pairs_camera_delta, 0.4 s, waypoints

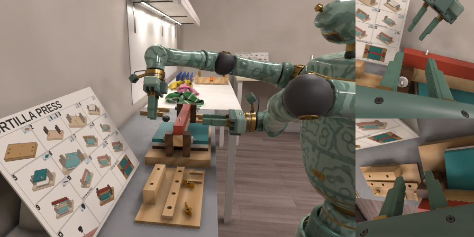R -86 -10 852, -6 99 -12, 13 13 98, 30. L 93 3 824, -99 -5 12, 13 -30 95, 34. Base. Camera 397, -1 -96 -29

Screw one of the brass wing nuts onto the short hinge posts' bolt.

R: position x=+0 y=+0 z=+0 rotation rx=+0.0 ry=+0.0 rz=+0.0 | L: position x=+0 y=+0 z=+0 rotation rx=+0.0 ry=+0.1 rz=+0.0 | base forward=+21 left=-7 turn_left=+0.2
